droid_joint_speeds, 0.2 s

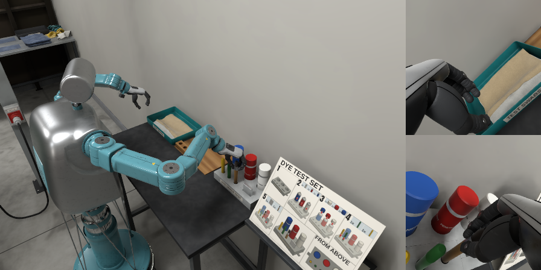R joints 89 69 -82 103 45 -80 84, 557 -450 134, 11 -3 -99, 70 -71 10, 8, tips 15 36 124, 21 56 125, 4 61 125. L joints 86 66 -68 138 54 -81 65, 460 230 191, 14 -1 -99, -99 9 -14, 33, tips 15 -23 124, 21 -71 125, 4 -71 125. Torso joints 289. Base. Camera -149 -1219 1038, 47 67 -57, 80 -60 -4

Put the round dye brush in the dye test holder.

[-0.03, 0.00, -0.01, -0.01, -0.02, 0.03, 0.02, 1.00, 0.000, 0.000, 0.000, 0.000, 0.000, 0.000, 0.000, 0.000, 0.000, 0.00, 0.00, 0.00, 0.00, 0.00, 0.00, 0.00, 0.66, 0.000, 0.000, 0.000, 0.000, 0.000, 0.000, 0.000, 0.000, 0.000, 0.000, 0.000, 0.000, 0.00]
